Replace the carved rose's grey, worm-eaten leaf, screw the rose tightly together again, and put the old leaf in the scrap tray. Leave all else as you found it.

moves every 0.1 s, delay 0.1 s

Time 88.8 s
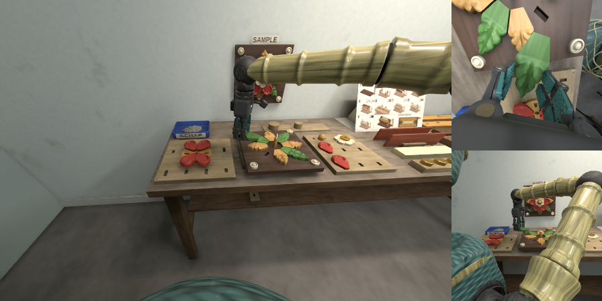C537 R515580384500600501465501406051e612513311

R520500483500462500500e527516492
R521499482500461500500e527515490
R521501482499461500500e527516490
R522504481499463499500e527517489
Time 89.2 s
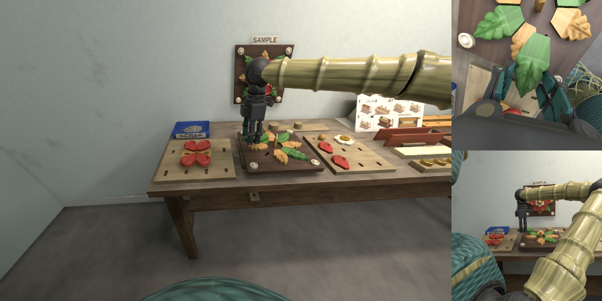C537 R525580376500600501531501405051e624519308

R523508481500466499500e527518488
R519514483500474500500
R513520488499483500500
R506523494499492499500
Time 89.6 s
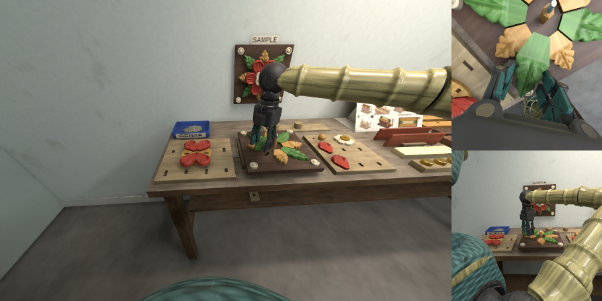C537 R534583368500600501572501431051e635527303

R501521499e504511503
R499512500500500500500
hold
hold
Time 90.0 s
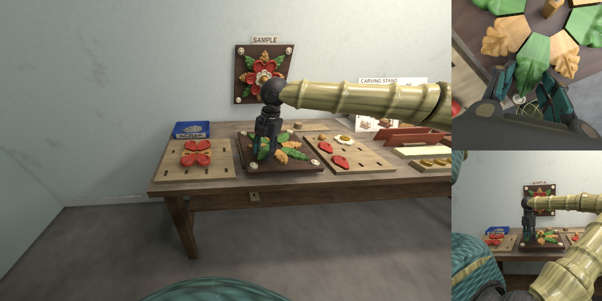C537 R536592367500600500577500436051e638531303

hold
R500500500
hold
R500501500
R499503500
